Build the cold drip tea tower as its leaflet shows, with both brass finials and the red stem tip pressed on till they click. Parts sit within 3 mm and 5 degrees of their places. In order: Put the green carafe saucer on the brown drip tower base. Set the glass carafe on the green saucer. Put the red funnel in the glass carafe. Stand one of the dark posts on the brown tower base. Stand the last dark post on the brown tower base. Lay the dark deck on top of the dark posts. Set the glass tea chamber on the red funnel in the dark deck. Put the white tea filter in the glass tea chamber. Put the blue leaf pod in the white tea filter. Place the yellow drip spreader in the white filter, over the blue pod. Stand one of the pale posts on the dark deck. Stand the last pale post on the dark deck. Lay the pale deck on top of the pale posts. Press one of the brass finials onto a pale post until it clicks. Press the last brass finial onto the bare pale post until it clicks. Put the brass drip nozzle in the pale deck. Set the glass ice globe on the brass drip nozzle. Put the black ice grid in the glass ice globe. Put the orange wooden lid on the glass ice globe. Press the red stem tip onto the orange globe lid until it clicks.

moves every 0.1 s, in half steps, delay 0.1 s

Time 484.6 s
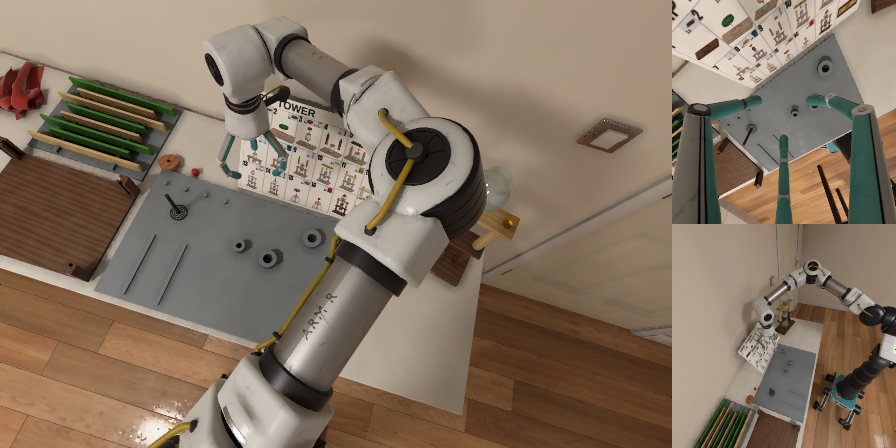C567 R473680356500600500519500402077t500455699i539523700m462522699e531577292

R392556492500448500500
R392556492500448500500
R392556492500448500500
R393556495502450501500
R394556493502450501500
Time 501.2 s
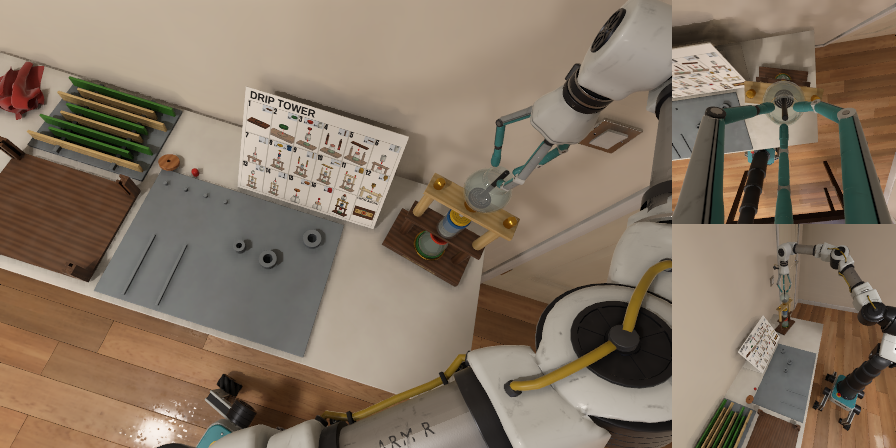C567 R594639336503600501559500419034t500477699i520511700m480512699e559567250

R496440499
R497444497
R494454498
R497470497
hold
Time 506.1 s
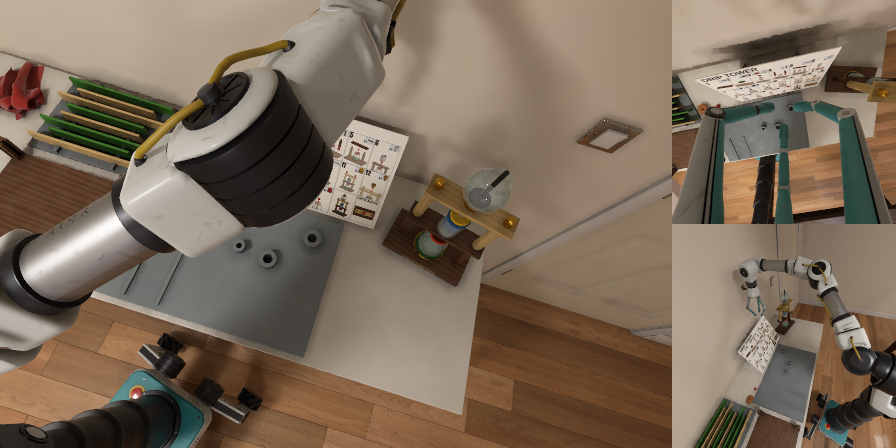C567 R514640377503600498553497415034t500477699i520511700m480511699e491562289

R377596521493514502500
R380596519493514502500
R380596519493514502500
R380596519493514502500
R380596519495514502500
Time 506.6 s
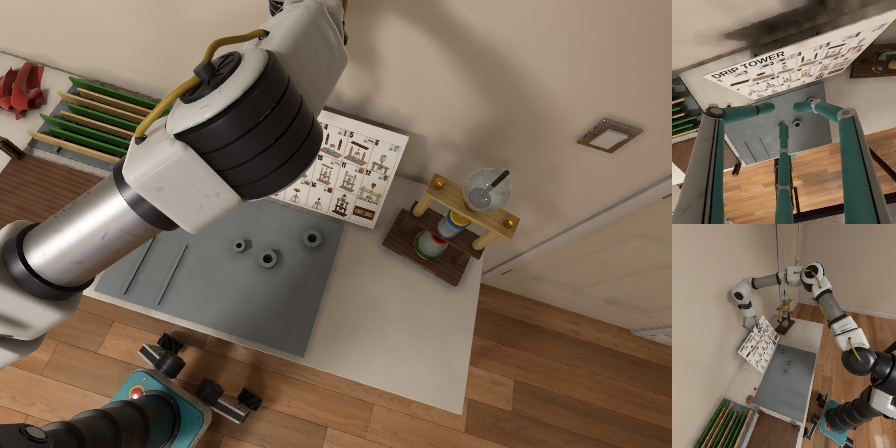C567 R491659381502600493545493411034t500477699i520511700m480511699e489565296

R380596519495514502500
R380596519495514502500
R380596519493514502500
R380596519493514502500e465560583
R380596519494514500500e461564582
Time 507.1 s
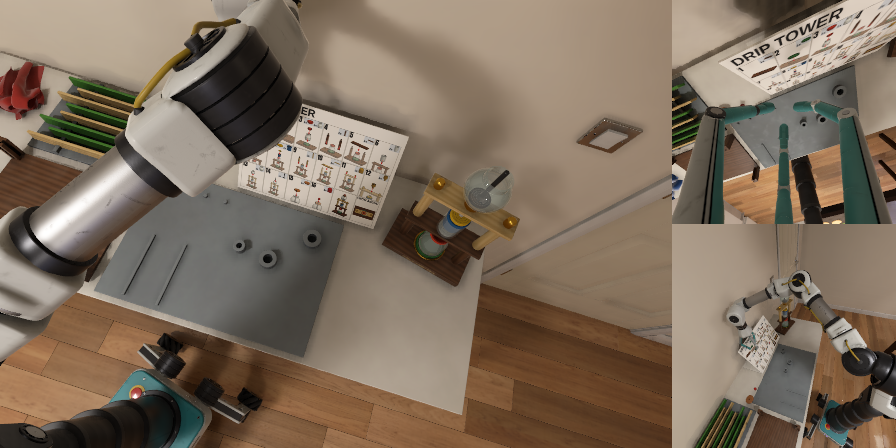C567 R469679385500599488536489407034t500477699i520511700m480511699e484570309

R380596519496514500500
R380596517496514500500
R382594518495514502500
R382596518493514502500
R382596518493514502500
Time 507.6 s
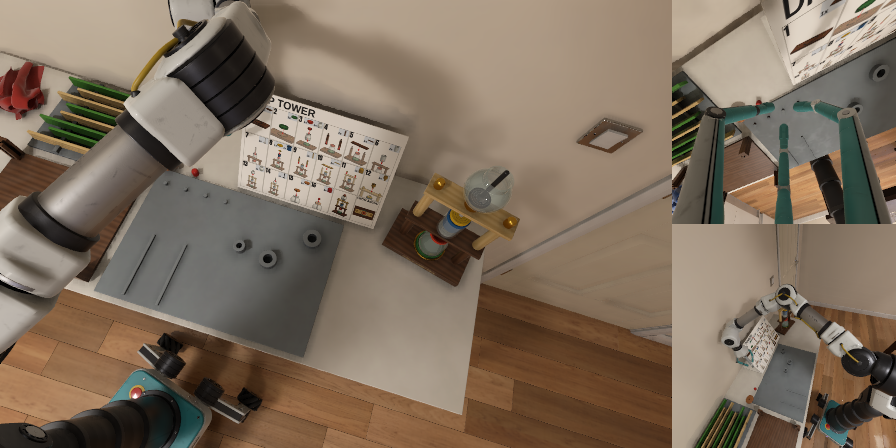C567 R446698389498599484527485405034t500477699i520511700m480511699e476582323

R382596518493514502500
R382596518495514502500
R382596518496514500500
R382594518496514500500
R387592516496512500500
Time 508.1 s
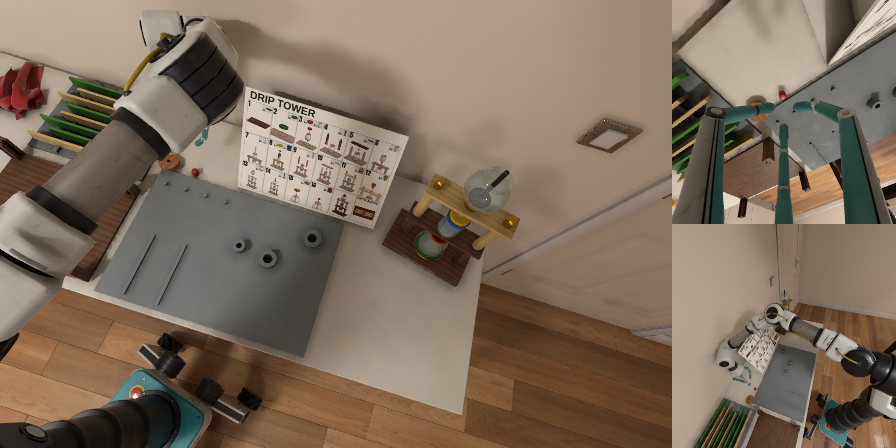C567 R423717393495598480519481404034t500477699i520511700m480511699e464598337

R394584514496512500500
R415570511497510501500
R435550508497508501500
R461530502
hold
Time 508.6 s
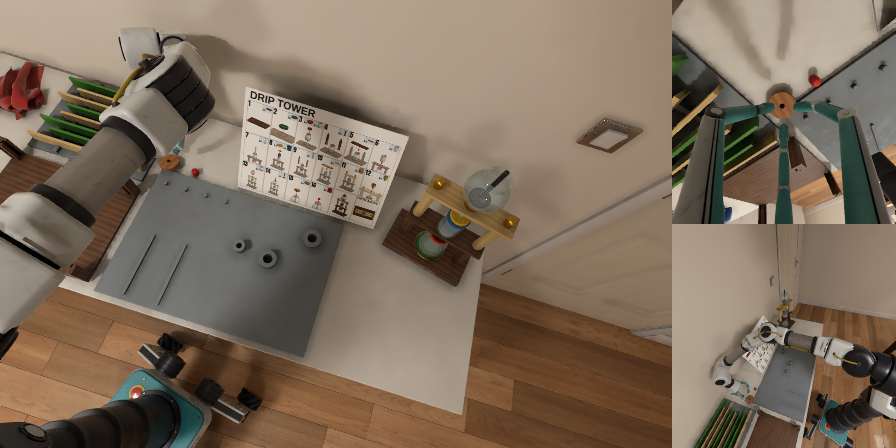C567 R405732396493597477512477403034t500477699i520511700m480511699e451616344

hold
hold
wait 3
R503496497
R506496496
hold
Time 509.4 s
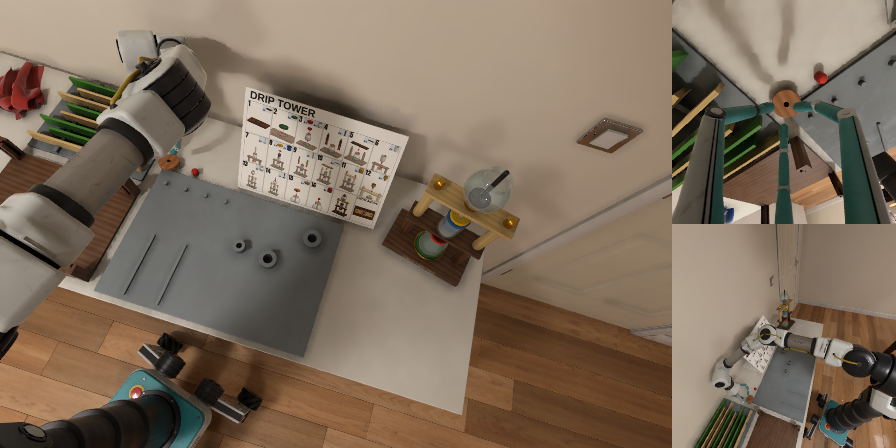C567 R403733396493597477512478403034t500477699i520511700m480511699e448618345

R504496495
hold
hold
R501498496t500497500i502502500m498502500
R501500496t500492500i507504500m493504500
R501502496t500487500i512507500m489507500
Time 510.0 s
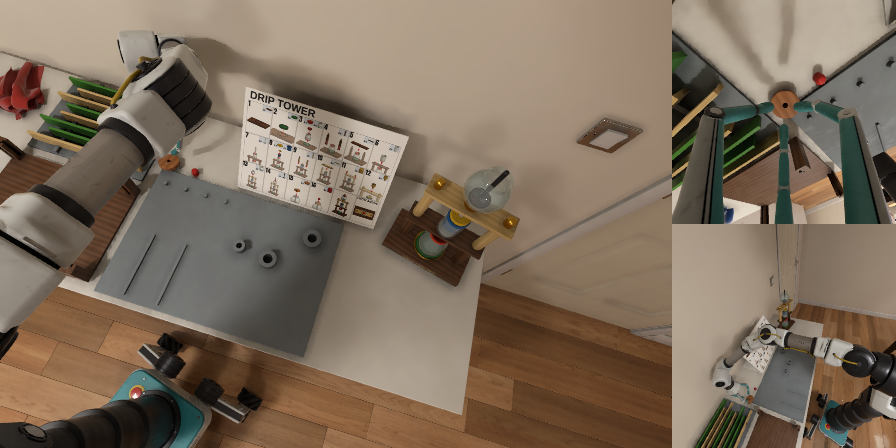C567 R404733396493597477512478403038t500475699i521513700m478513699e449617344

R500500496t500484500i514508500m486508500
R498482489t500486500i513507500m487507500
R497470484
R497494484
R499534485
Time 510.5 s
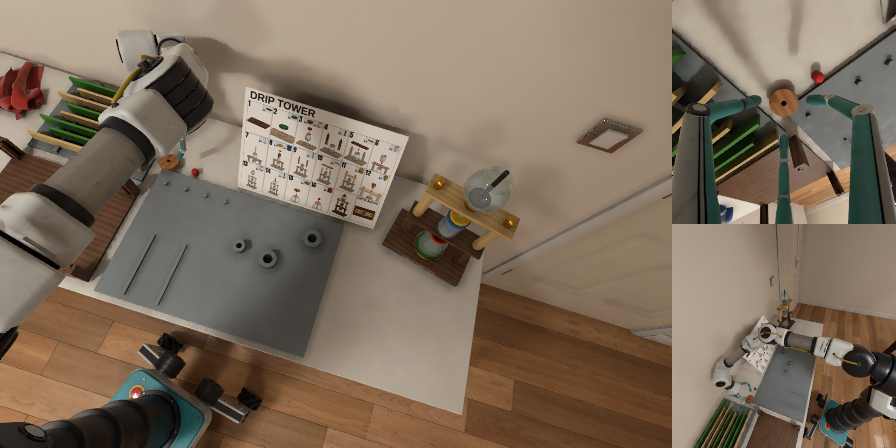C567 R404731395493597477511478403079t500454699i540523700m460523699e450616344

R500564489
R499570491
R499558491
R499542491
R501526492
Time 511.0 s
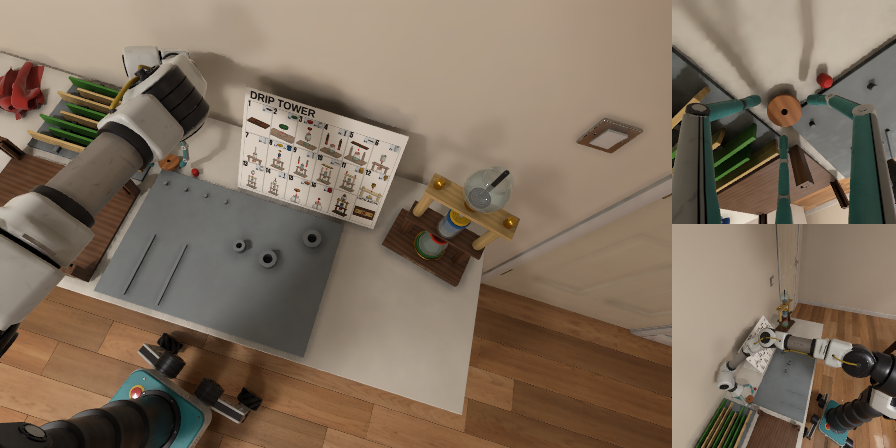C567 R404742394493597476512477403079t500454699i540523700m460523699e447621345

hold
R500502496
hold
hold
Rt500499501
Rt500502501i497499500m502499500
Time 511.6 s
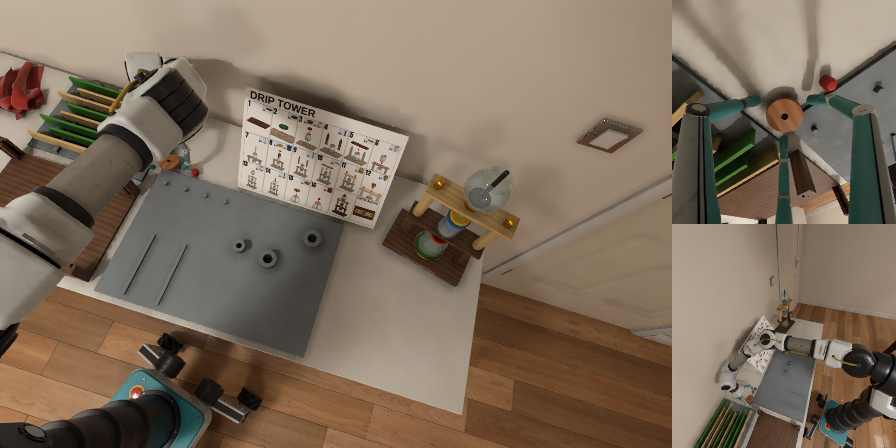C567 R404745393493597477511478403079t500454699i540523700m460523699e446623345

Rt500508500i492496500m507496500
Rt500512500i489494500m510494500
Rt500512500i489494500m510494500
Rt500511500i491495500m510494500
Rt500503499i495497499m505498499
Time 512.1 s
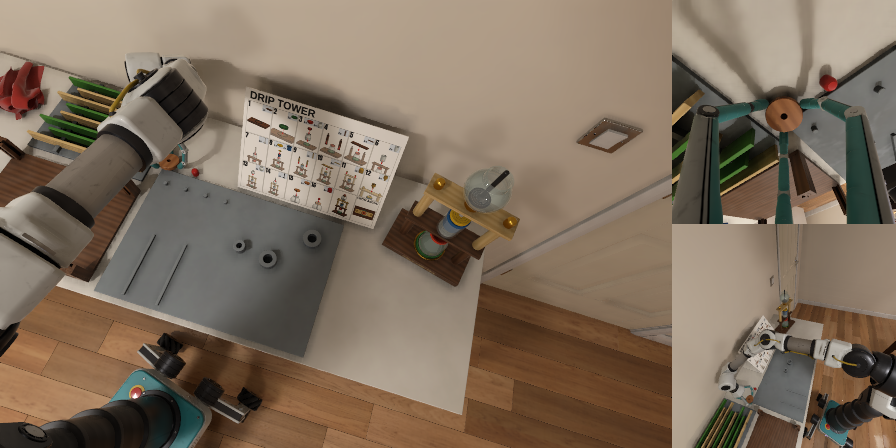C567 R404745393493597477512478403054t500467700i529517700m470517700e446623345

Rt500506498i490494497m510495497
Rt500509497i486492495m514492496
Rm513493497
hold
Ri487493497
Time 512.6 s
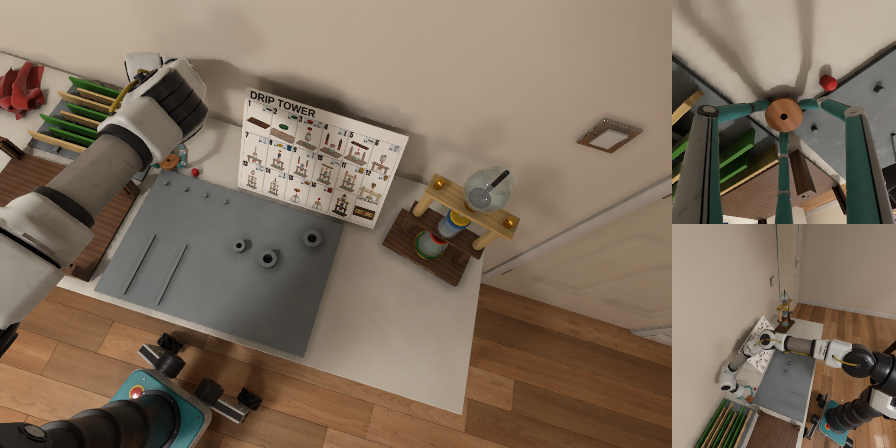C567 R404745393493597477512478403052t500468699i528516699m471517699e446623345

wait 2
R501474496
R500448496
R501414498
R501388498
R501372496
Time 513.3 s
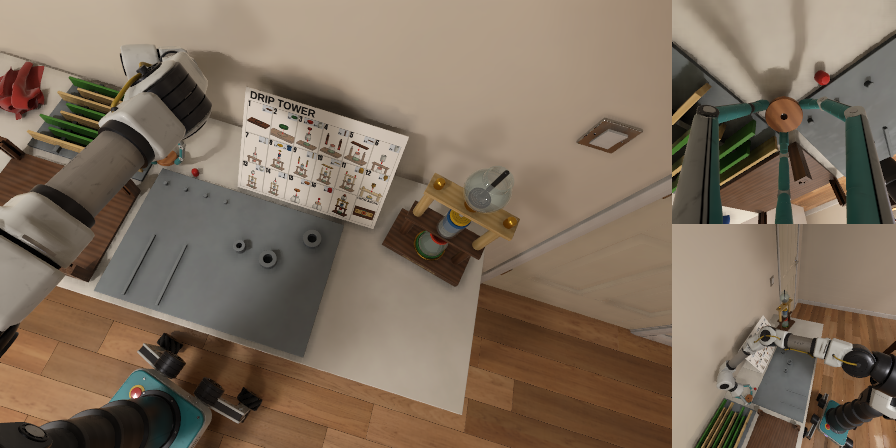C567 R403737393493597477511478403052t500468699i528516699m471517699e449619344

R500362496
R501358496m512492497
R501356496
R501364496
R501374496
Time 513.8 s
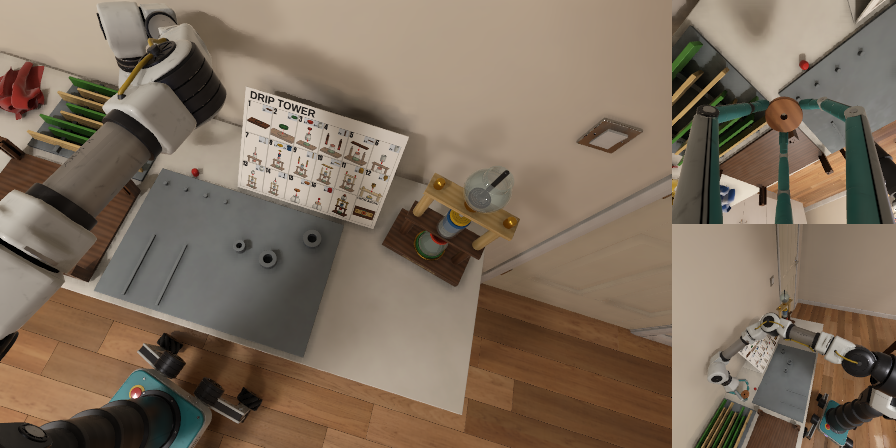C567 R403711393493597477511478403052t500468699i528516699m471516699e456607342

R501398496
R500422496498500499500
R501452496
hold
hold
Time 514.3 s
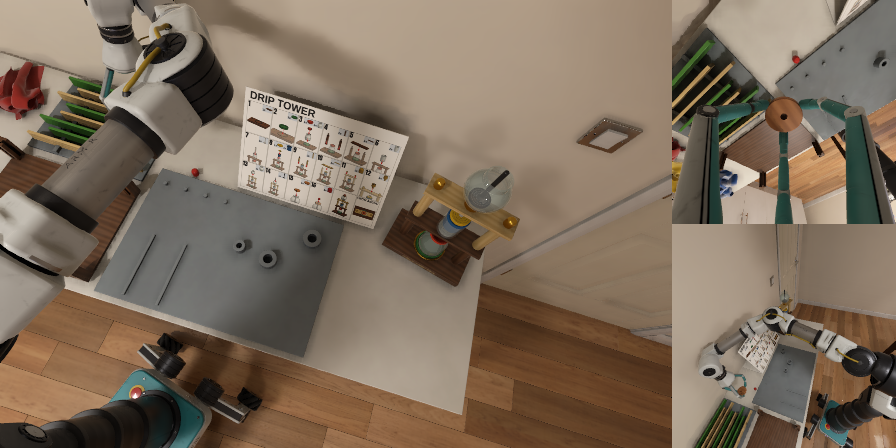C567 R404695393493597477511478403052t500468699i528516699m471516699e460601339

hold
hold
hold
B497499497
B486497489
B472495477
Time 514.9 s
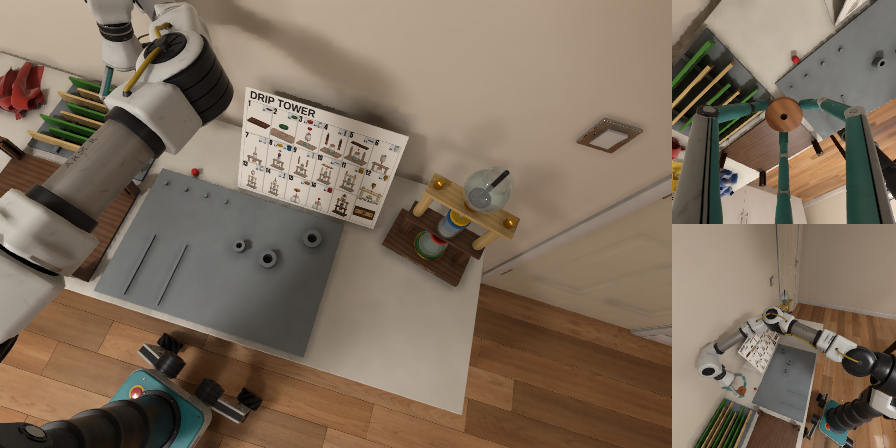C567 R404694393493597476511477403052t500468699i528516699m471516699e461601339

B458493466
B447491458
B440490453
B439491452
B443492454
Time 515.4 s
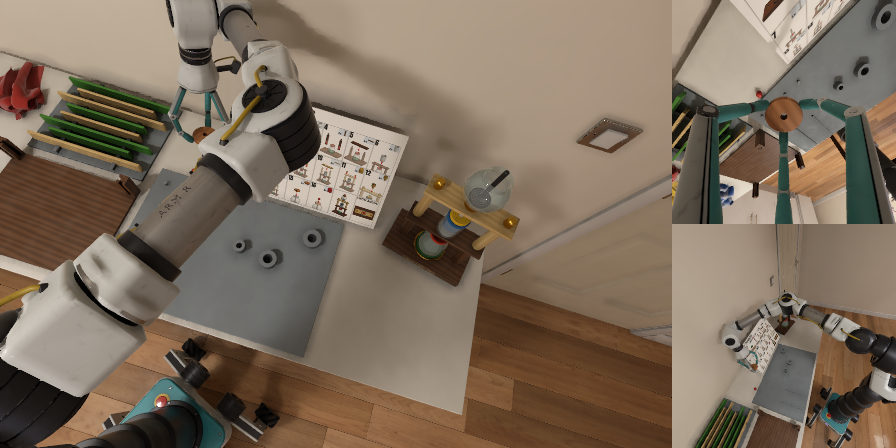C567 R448694381490597477499477403052t500468699i528516699m471516699e497601320

B450493459
B461494468
B476496480
hold
hold
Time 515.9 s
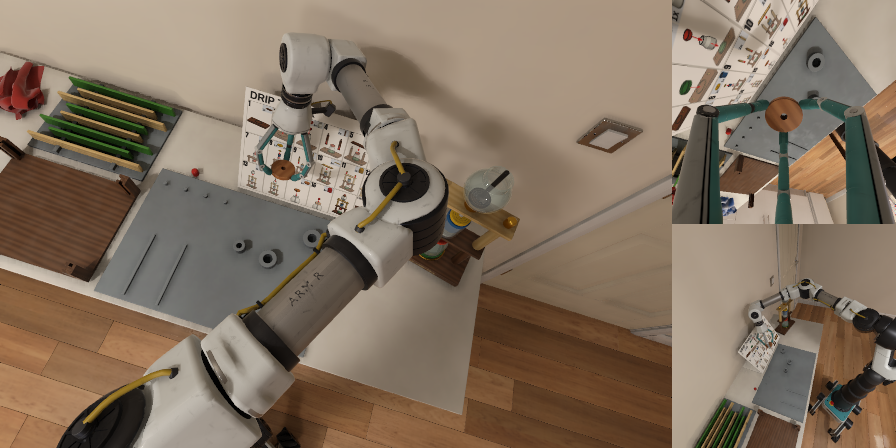C567 R491694362487597479486478403052t500468699i528516699m471516699e532601295

hold
Rm513493496
hold
hold
hold
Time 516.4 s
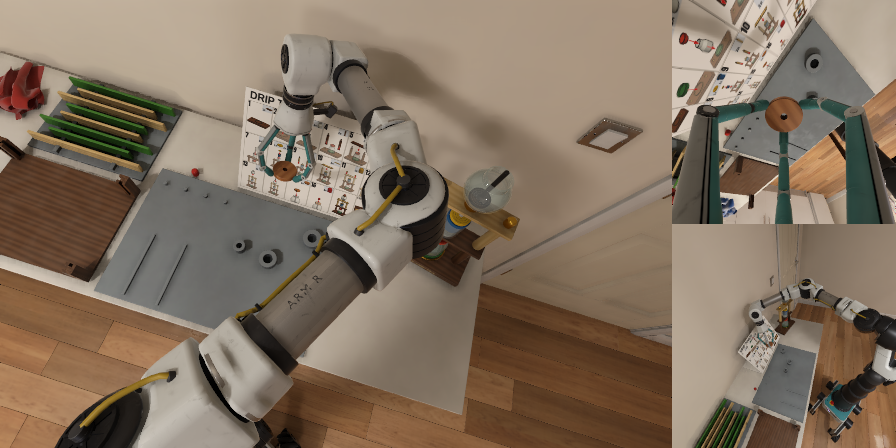C567 R491694362487597479486477404052t500468699i528516699m471516699e532601295

hold
hold
R519482490
R540466485503502499500
R570444477505502498500
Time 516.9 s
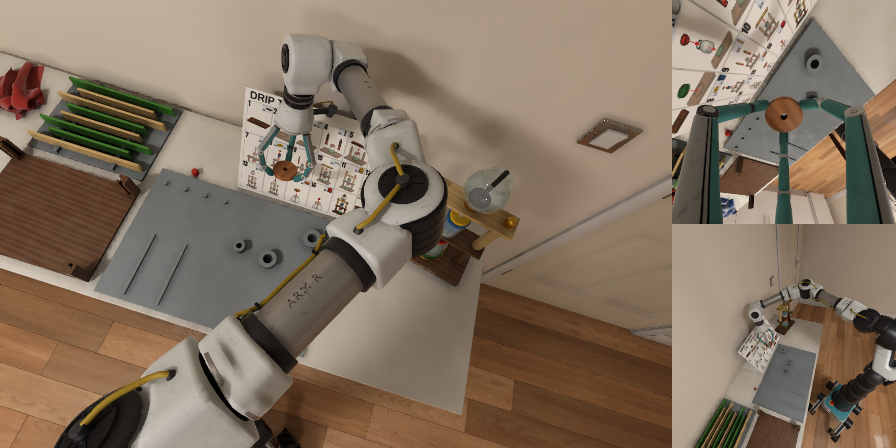C567 R491694362487597479486477404052t500468699i528516699m471516699e532601295

R592428470505502498500
R608416468506502496500
R614412463506502496500
R618410463506502496500
R618410463506504496500e530452436
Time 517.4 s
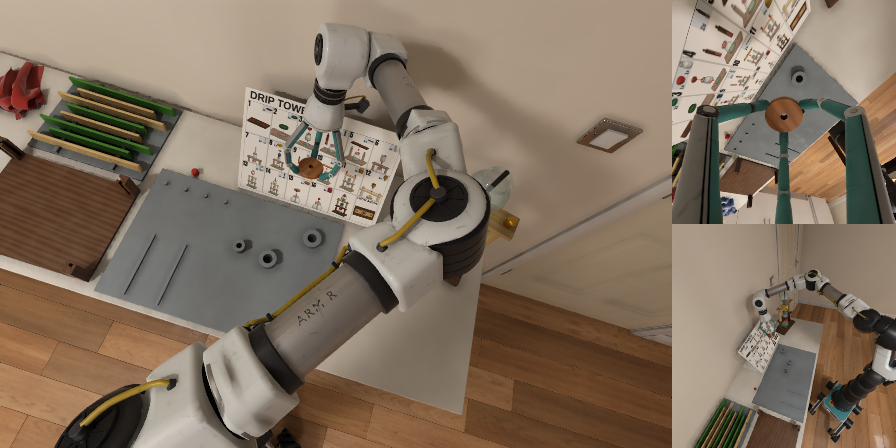C567 R508682358489598482484481403052t500468699i528516699m471516699e539589285

R620408464506504496500
R618410465506504496500
R618408463506502496500
R618410465506502496500
R618410463506502496500
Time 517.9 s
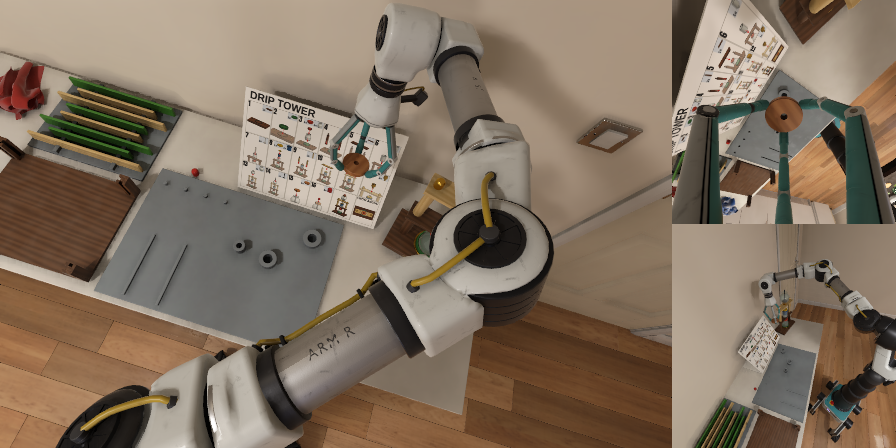C567 R532665352491599487482485403052t500468699i528516699m471516699e545578271

R618410465506504496500
R618410465506504496500
R618408465506504496500
R618410465506502496500
R620412464507502494500
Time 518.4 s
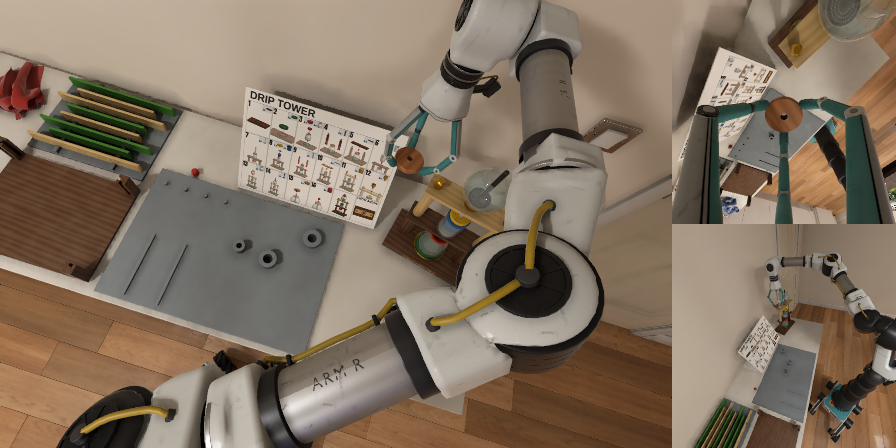C567 R555648346493599491479490403052t500468699i528516699m471516699e547572262

R623422462507502494500m512492497
R625432461507504494500
R627450462508504495500
R620466464
R601482469506502496500
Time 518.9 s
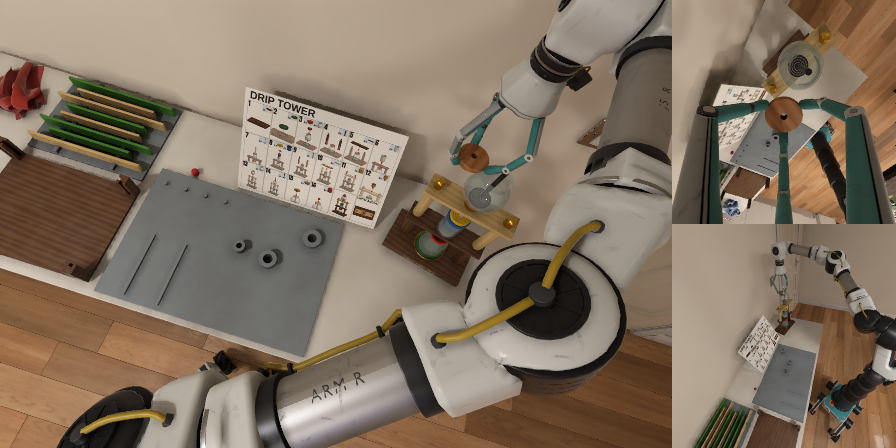C567 R580633339496600496477495403052t500468699i528516699m471516699e547569258

R575492477504502495500
R544496484
hold
hold
hold
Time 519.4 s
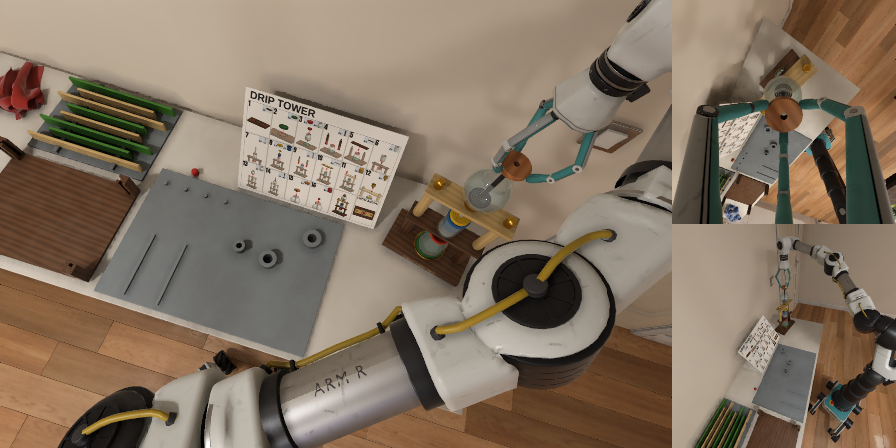C567 R595632335498600499476498403052t500468699i528516699m471516699e547571260

hold
hold
R494502498501500498500
R492508499
R492512499
R492512499501500498500
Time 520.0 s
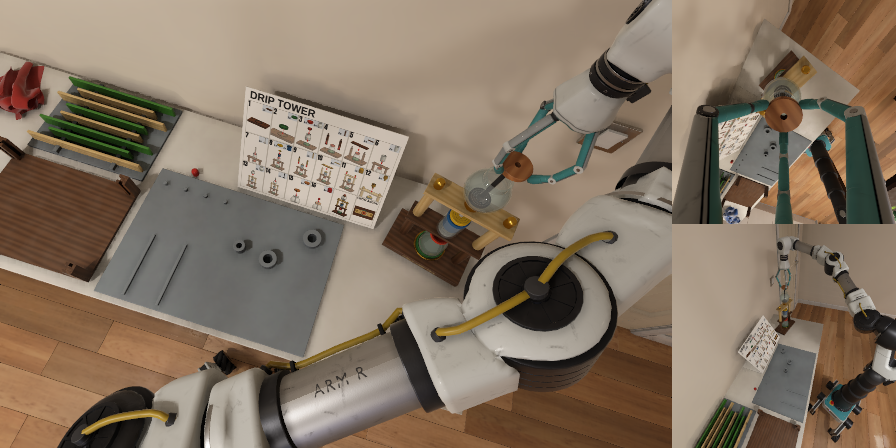C567 R595632335499600499476499403052t500468699i528516699m471516699e547571259

R494512500
R494510500
R496508499
R494510498
R494516498
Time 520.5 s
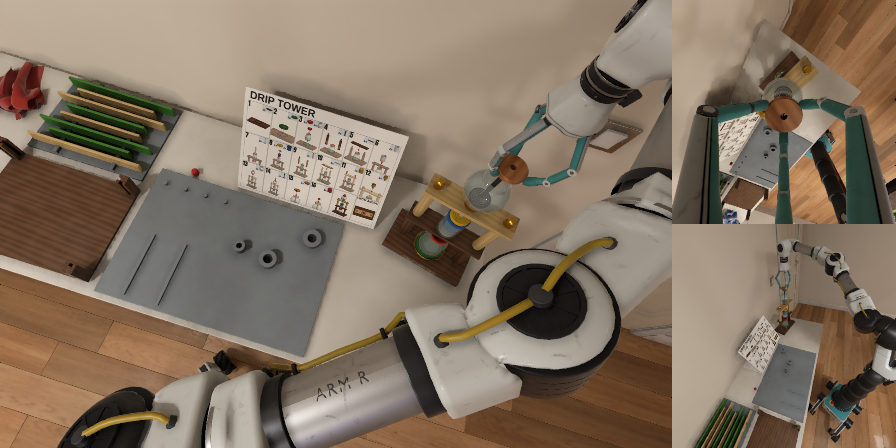C567 R595635335499600499476499403052t500468699i528516699m471516699e548572258

R494524498
R496530499
R496532499
R496530499
R494524498e505530508
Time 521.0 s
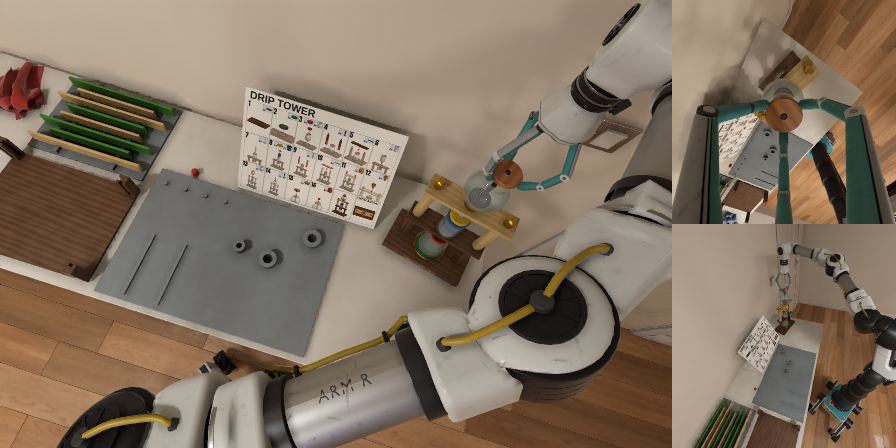C567 R595640335499600499476499403052t500468699i528516699m471516699e549574257

R494516498
hold
hold
R496500499
hold
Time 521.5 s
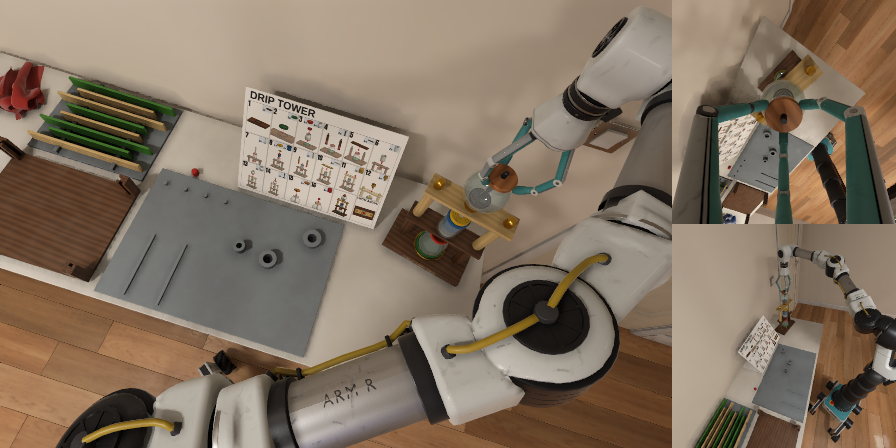C567 R595643335499600499476499403052t500468699i527516699m471516699e550576256

hold
Rt500506499i491494498m509494498
Rt500502500i497498500m503498500
Rt500499500i500501500m499500500
Rt500499500i501501500m499501500
Rt500498500i502501500m499501500
Rt500498500i502501500m499501500
Rt500495500i506503500m495503500
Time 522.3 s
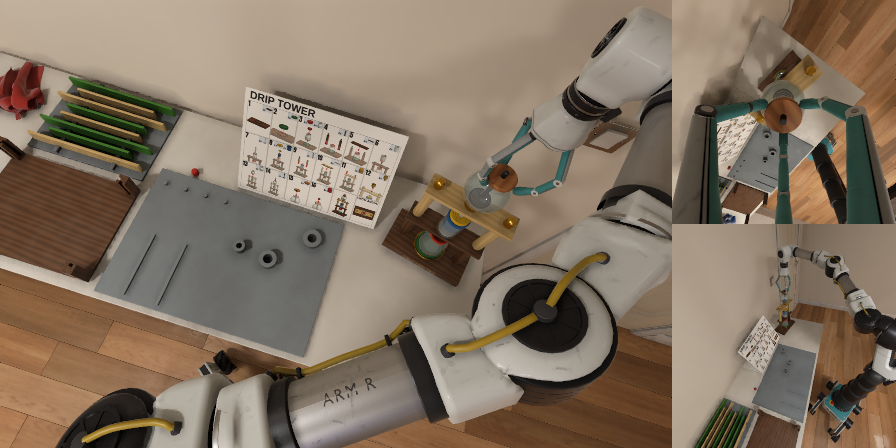C567 R595643335499600499476499403057t500465699i529517699m469517699e550576256

Rt500490500i510506500m491506500
Rt500491500
Ri505503500
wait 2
R494494498
R494472498
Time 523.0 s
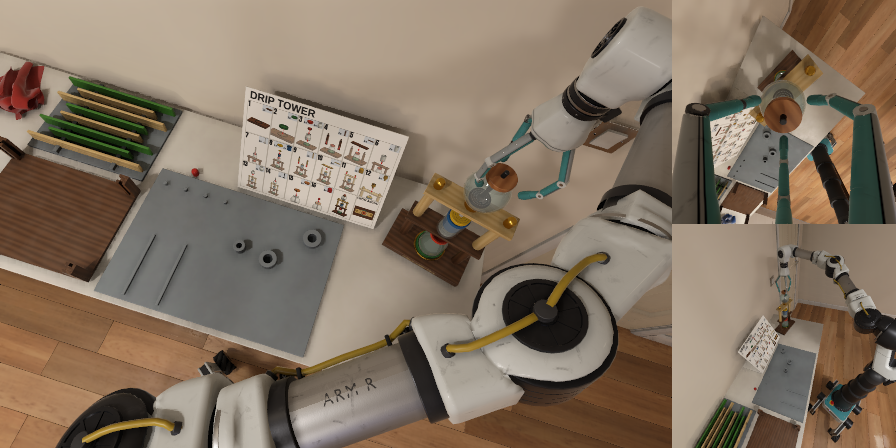C567 R595643335499600499476499403079t500454699i540523699m460523699e550576256

R494446498
R492410499
R480392501
R448414513
R411456522
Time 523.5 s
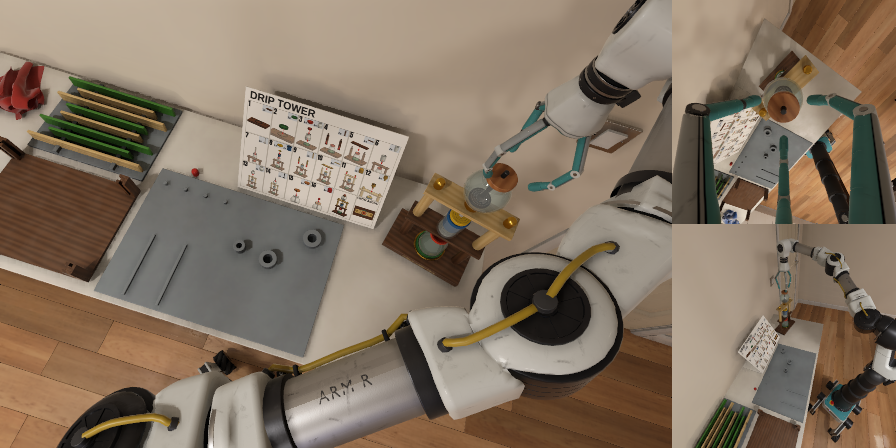C567 R595633336499600499476499403079t500454699i540523699m460523699e548571258

R384506532
R372540534
R370560535502500501500
R370568535
R370570535
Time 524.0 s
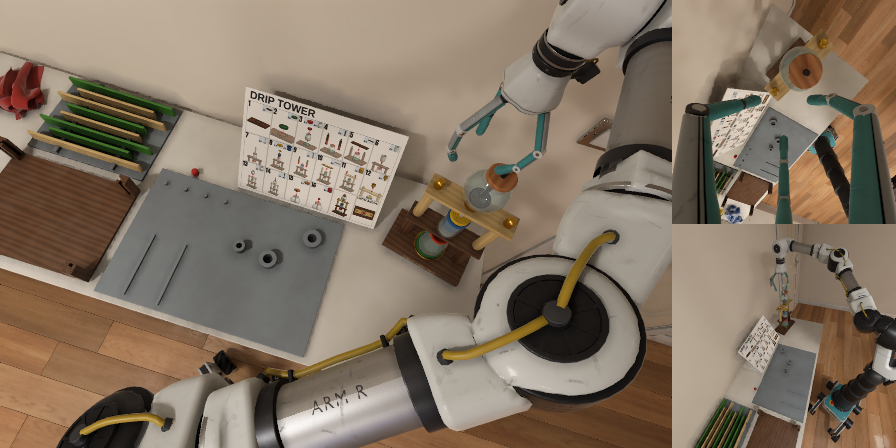C567 R575632341500600499476499403079t500454699i540523699m460523699e547566255

R369570537
R367570536
R369570537e496528545
R370570535
R369572537
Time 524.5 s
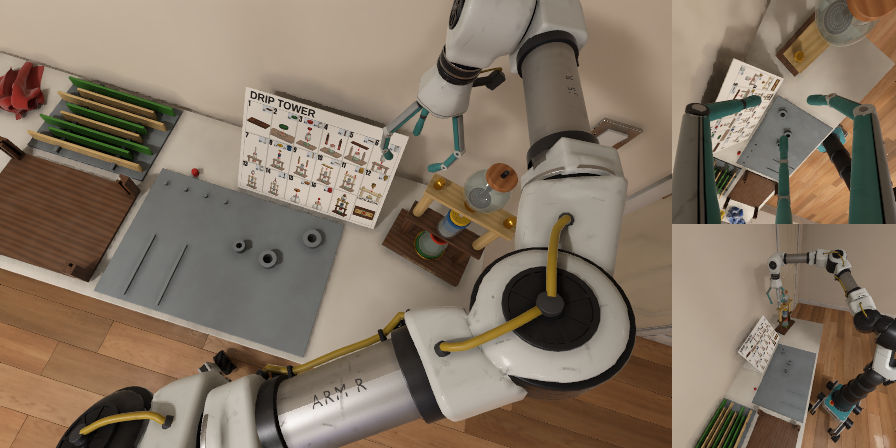C567 R551646349500600500476500403079t500454699i540523699m460523699e547568258

R370570535
R370572535
R370570535
R370570535
R370570535e475554580
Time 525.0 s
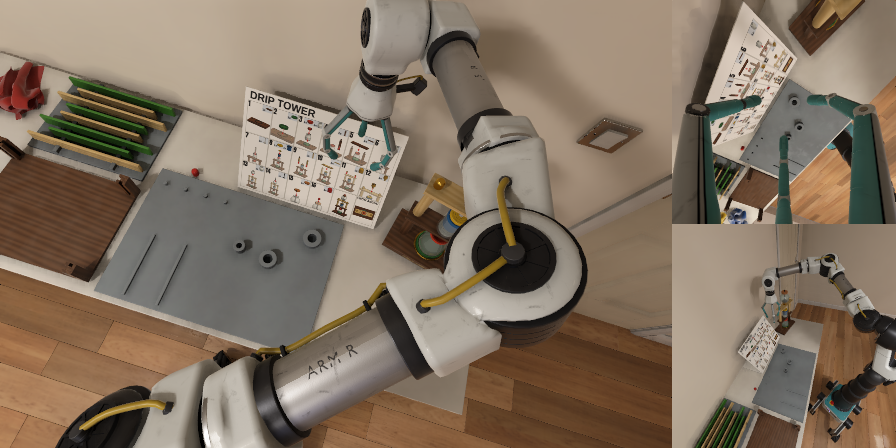C567 R526660356500600500476500403079t500454699i540523699m460523699e544573268

R370570535
R372572536
R372572534
R372572534
R372570534
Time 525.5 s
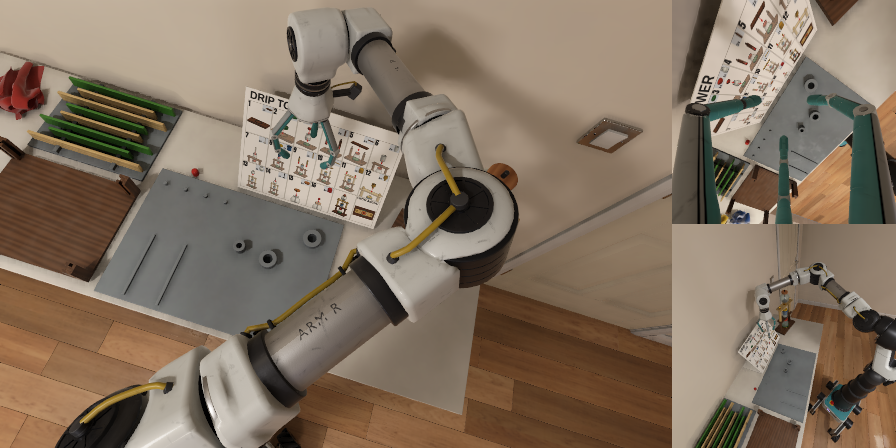C567 R501675363500600500476499403079t500454699i540523699m460523699e539583283

R372570534
R372570534
R372570534
R372570534
R372570534
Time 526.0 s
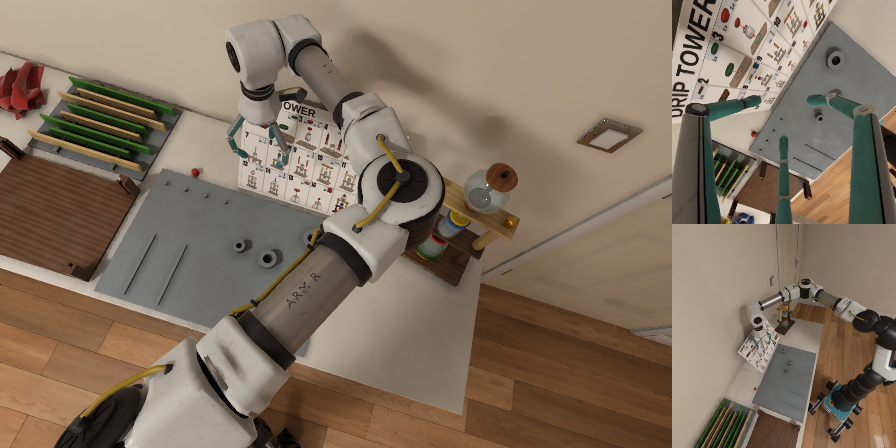C567 R477689371499600499476499403079t500454699i540523699m460523699e529602299

R373572532
R376578531e396600555
R379582532
R384588530
R391596528503500499500
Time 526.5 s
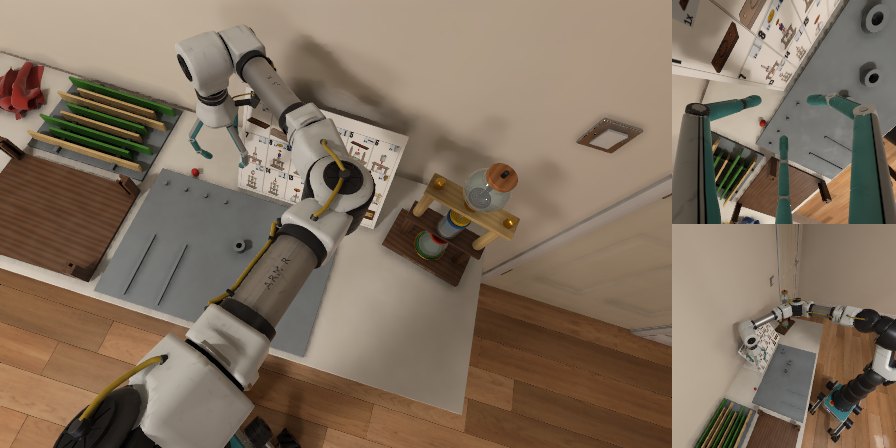C567 R453704378499600499476499403079t500454699i540523699m460523699e511624310

R397602526
R401606525
R406602523
R415596522
R431578515
